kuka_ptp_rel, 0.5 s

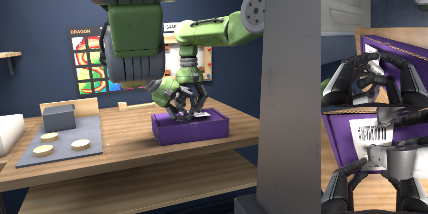R joints -20 21 40 29 35 -109 -34, 579 -13 81, 0 0 -100, 0 100 0, 32, tips 19 -24 147, 18 24 147, -18 24 147, -18 -24 146. L joints -1 -11 50 49 79 -101 -56, 507 5 90, 7 -74 -67, -6 67 -74, 0, tips 18 14 141, 18 2 135, -18 -25 146, -18 -22 97. Torso joints 811. Base. Camera -234 226 320, 95 -16 -26, -18 -98 -6

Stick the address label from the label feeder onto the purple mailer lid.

R: PTP_REL {A1 0.06, A2 1.12, A3 -1.66, A4 -0.60, A5 -0.66, A6 1.44, A7 -0.77}
R: GRIP(33.5)
R: SET_thumb({thumb_x -1.0, thumb_y -1.0, thumb_z -0.2})
L: PTP_REL {A1 -0.06, A2 2.99, A3 -1.48, A4 -2.13, A5 -0.20, A6 0.51, A7 -0.56}
L: SET_thumb({thumb_x 1.0, thumb_y -1.5, thumb_z 0.0})
